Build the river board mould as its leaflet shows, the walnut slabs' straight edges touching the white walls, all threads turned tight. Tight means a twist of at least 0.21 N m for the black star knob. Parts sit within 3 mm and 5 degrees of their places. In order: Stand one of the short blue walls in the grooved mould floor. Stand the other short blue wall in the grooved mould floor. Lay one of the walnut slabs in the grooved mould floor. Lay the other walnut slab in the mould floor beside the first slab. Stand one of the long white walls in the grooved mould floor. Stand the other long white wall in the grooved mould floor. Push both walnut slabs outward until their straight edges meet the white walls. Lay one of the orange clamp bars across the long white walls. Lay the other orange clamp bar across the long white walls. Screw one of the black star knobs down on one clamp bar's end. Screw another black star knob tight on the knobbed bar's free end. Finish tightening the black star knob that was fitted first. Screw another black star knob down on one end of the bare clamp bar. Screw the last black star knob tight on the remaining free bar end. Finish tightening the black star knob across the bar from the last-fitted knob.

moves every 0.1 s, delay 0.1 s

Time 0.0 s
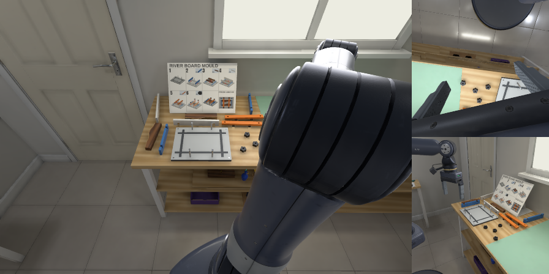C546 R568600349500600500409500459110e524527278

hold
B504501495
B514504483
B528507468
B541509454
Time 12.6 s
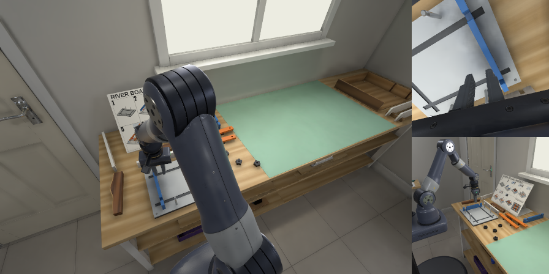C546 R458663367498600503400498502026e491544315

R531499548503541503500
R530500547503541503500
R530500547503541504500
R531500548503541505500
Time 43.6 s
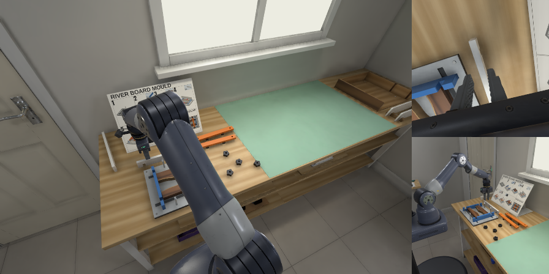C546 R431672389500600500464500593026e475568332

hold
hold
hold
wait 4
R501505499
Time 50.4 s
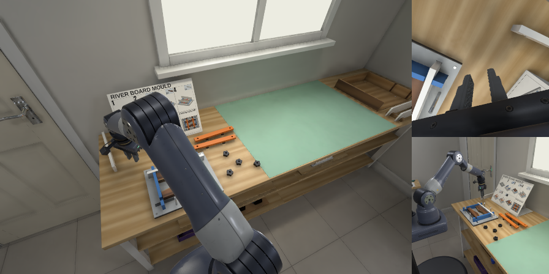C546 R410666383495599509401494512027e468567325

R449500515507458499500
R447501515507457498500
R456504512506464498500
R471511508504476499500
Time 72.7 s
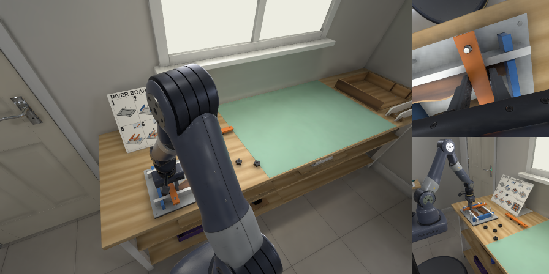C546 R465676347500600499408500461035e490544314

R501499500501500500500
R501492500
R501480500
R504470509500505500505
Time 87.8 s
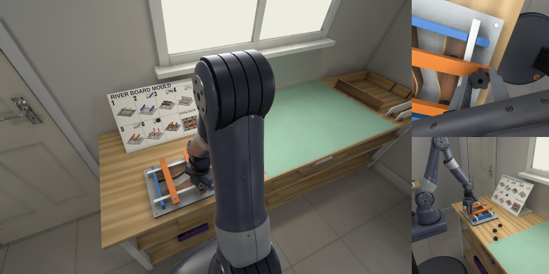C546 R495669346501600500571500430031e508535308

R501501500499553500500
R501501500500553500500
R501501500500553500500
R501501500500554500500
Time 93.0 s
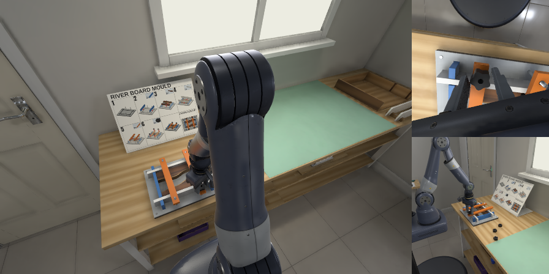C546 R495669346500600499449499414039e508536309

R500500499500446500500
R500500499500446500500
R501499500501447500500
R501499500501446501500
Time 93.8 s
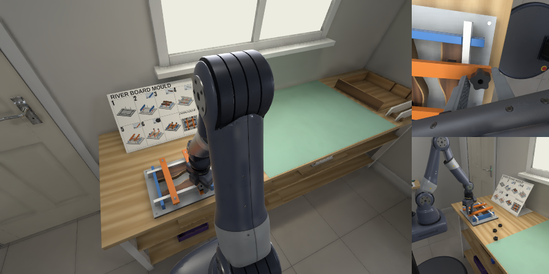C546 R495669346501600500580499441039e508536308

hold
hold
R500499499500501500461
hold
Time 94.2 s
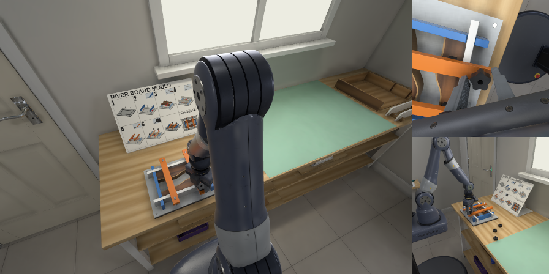C546 R495669346501600500581499441034e508536308

hold
hold
R501500500500508500500
R501500500500524500500
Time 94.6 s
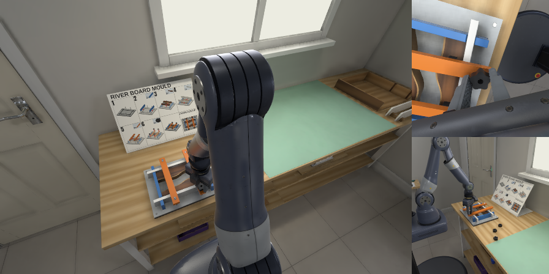C546 R495669346501600500575499434031e508536308

R501500500500539500500
R501500500500548500500
R501500500500552500500
R501500500500553500500
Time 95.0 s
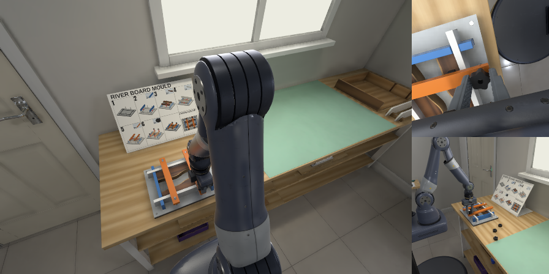C546 R495669346501600500522499402031e508536309

R500500500500553500500
R500500500500554500500
R500500500500554500500
R500500500500554500500
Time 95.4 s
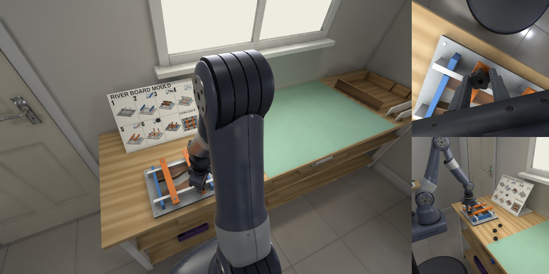C546 R495669346500600499446500416031e508536309

R500500500500554500500
R501500500500554500500
R501500500500554500500
R501500500499554500500
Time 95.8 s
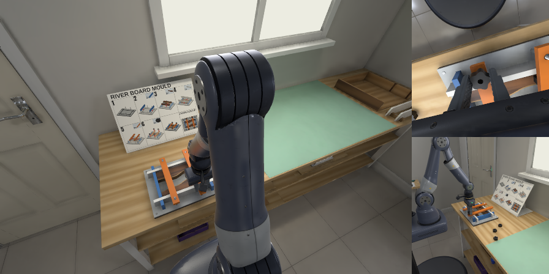C546 R495669345500600500402500481031e508536309

R501500500499554500500
R501500500500554500500
R501500500500554500500
R501500500500555500500
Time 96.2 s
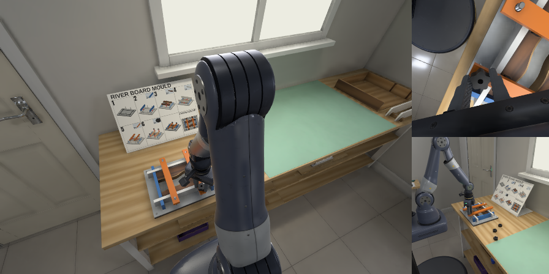C546 R495669345499600500425499566031e509536309

R501500500500554500500
R501500500500554500500
R501500500500554500500
R501500500500554500500
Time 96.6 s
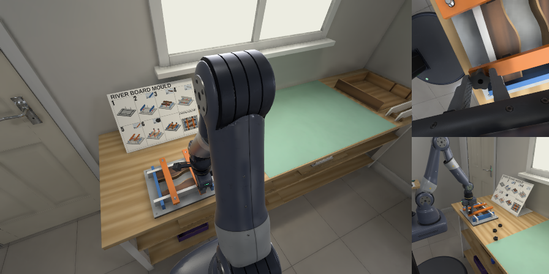C546 R495669346499600501487499599031e508536308

R501500500500553500500
R501500500500554500500
R501500500499551500500
R501500500499545500500
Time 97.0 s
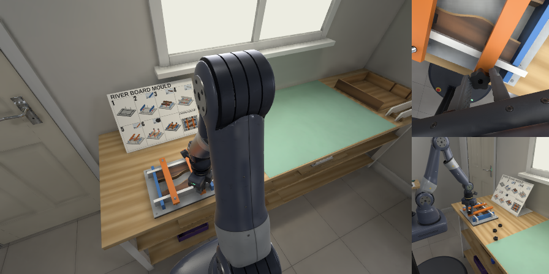C546 R495669346500600501560499580031e508536308

R501500500500532500500
R501500500500515500500
hold
hold
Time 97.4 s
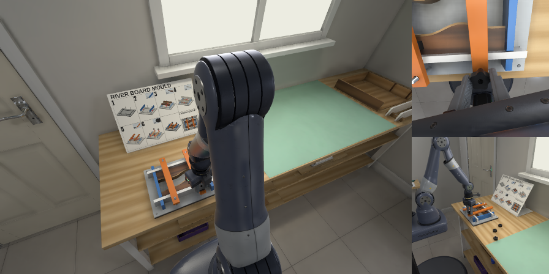C546 R495669346500600501581499559031e508536308

R501500500500500500510
R501500500500500500508
hold
hold
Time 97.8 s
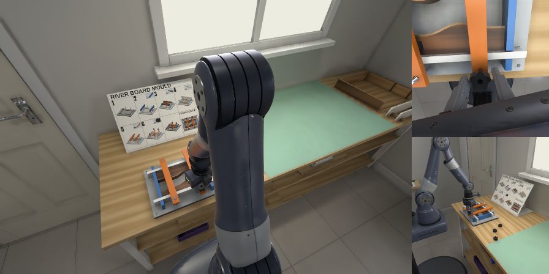C546 R495669346500600501581499559039e508536308

R500499500500497500500
R500499500500484500500
R500500500500468500500
R501500499500456500500
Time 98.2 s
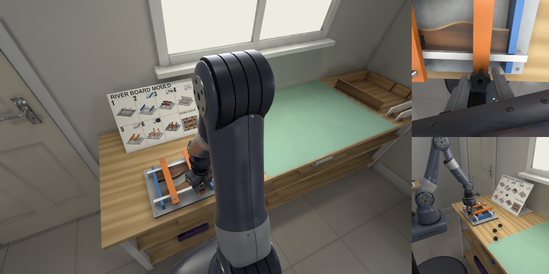C546 R495669346500600501558499582039e508536308

R501500499500449500500
R501500500500447500500
R500500500500446500500
R500499500500445501500
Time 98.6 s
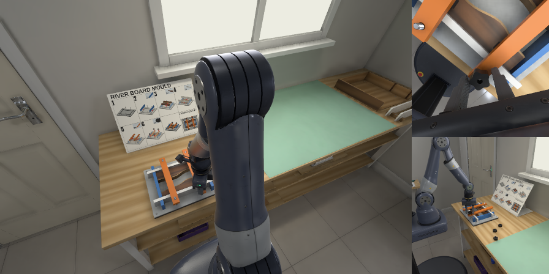C546 R495669346500600500492500600039e508536309

R500499499500446501500
R501500499500447500500
R500500499500446500500
R500500500500446500500
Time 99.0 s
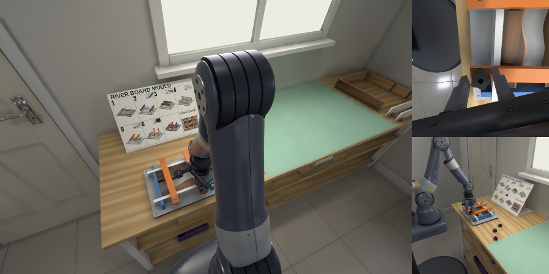C546 R495669345499600500417500555039e508536309

R501500500500445500500
R501500500500446500500
R500499500500446500500
R500499500500446501500
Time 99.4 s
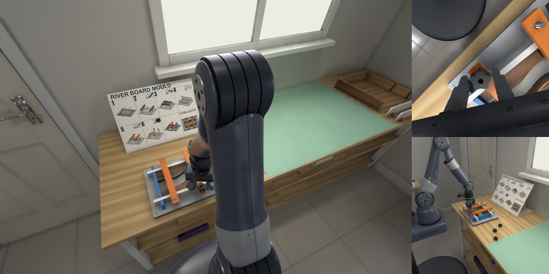C546 R495669346500600499403500478039e508536309

R501500500500446501500
R501500500501446500500
R500500499501447500500
R500499499500445500500
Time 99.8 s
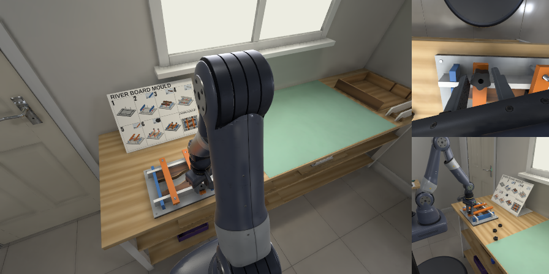C546 R495669346500600499440499420039e508536309

R501499500500446500500
R501500500500446500500
R501500500500446500500
R500500500500446500500
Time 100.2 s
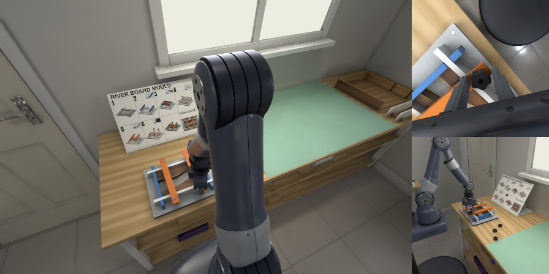C546 R495669346501600499527499404039e508536309

R500500500501447500500
R501500500501453500500
R501499500500461500500
R501499500500476500500
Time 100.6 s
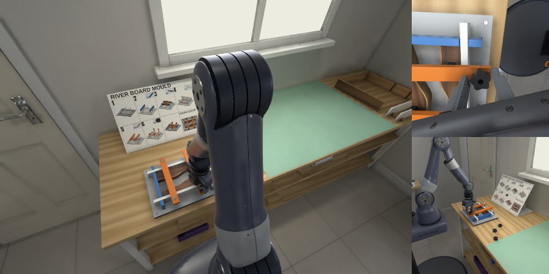C546 R495669346501600500576499436039e508536309

hold
hold
R500500499500500500461
hold
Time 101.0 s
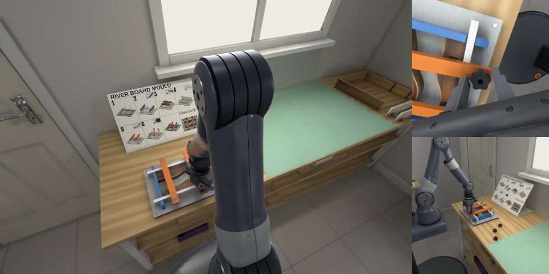C546 R495669346501600500581499442032e508536309

hold
hold
R501500500500503500500
R501500500500517500500
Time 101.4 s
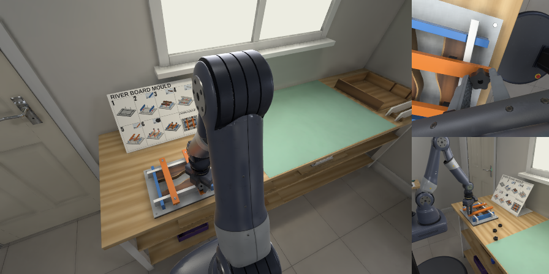C546 R495669346501600500578499438031e508536309

R501500500500532500500
R501500500500544500500
R501500500500550500500
R501500500500553501500
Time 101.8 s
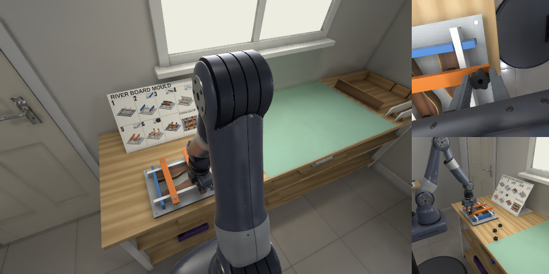C546 R495669346501600500523500403031e508536309

R500500500500554501500
R500500500500554500500
R500500500499554500500
R500500500499554500500
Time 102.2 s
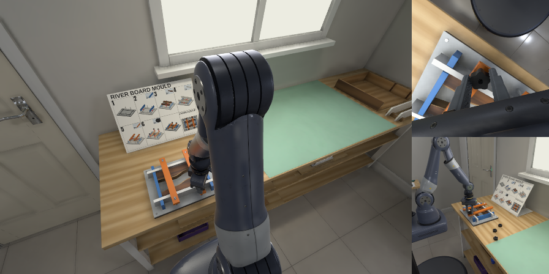C546 R495669346500600500454500411031e508536309

R500500500499554500500
R500500500500554500500
R500500500500554500500
R501500500500554500500
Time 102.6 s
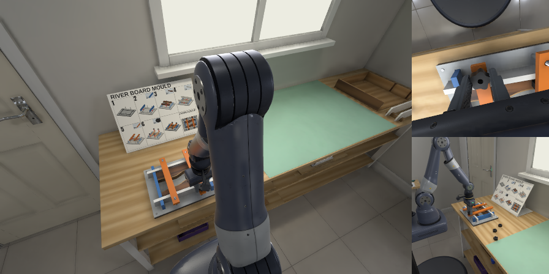C546 R495669345500600499404500472031e508536309

R501500500500554500500
R501500500500553500500
R501500500500553500500
R501500500500554500500
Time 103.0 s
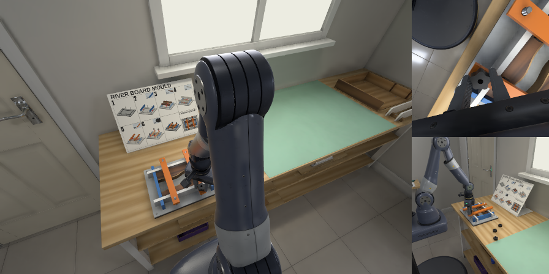C546 R495669346499600500419500559031e508536309

R501500500500554500500
R501500500500553500500
R501500500500554500500
R501500500500554500500
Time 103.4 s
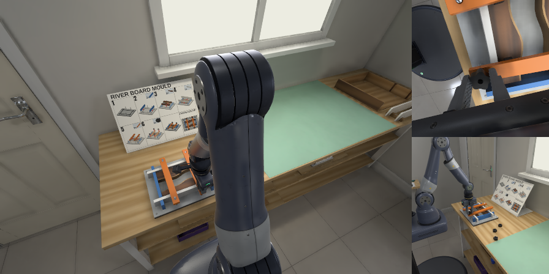C546 R495669346500600501486499599031e508536309

R501500500500554500500
R501500500500554500500
R501500500500553500500
R501500500500548500500
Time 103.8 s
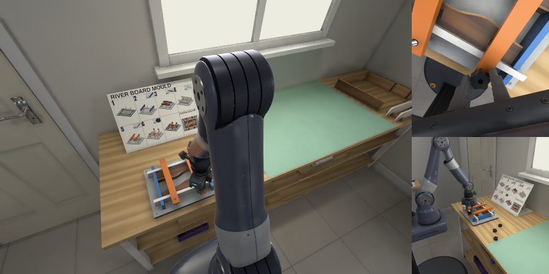C546 R495669346500600501554499584031e508536309

R501500500500539500500
R501500500500523500500
hold
R501500500500501500500
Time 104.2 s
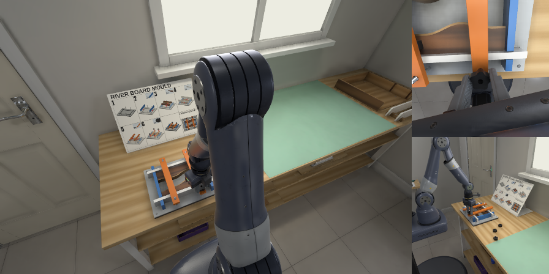C546 R495669346500600501581499559031e508536309

hold
R501500500500500500510
hold
hold
hold
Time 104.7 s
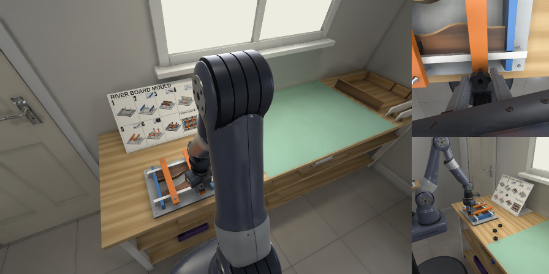C546 R495670346500600501581499559041e508536309

R501497500
R501488501500499500500
R503479504500494500504
R510478518500477500500
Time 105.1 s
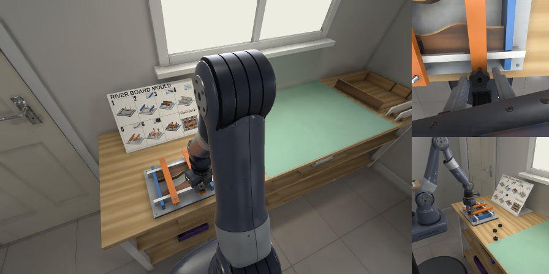C546 R496666346500600501580499561045e510534305

R517484532500460500500
R521492539499452500500
R521498540500451500500
R521500540500449500500
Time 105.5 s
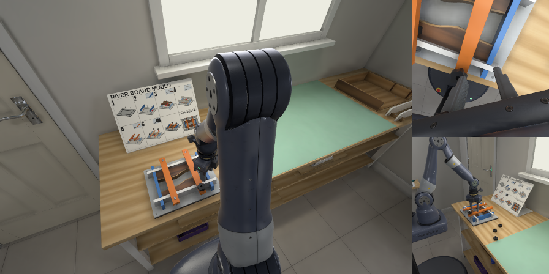C546 R504660362500600500524500597045e514536310

R522500540500449500500
R522499540501450500500
R522499540501449500500
R521500540501449499500
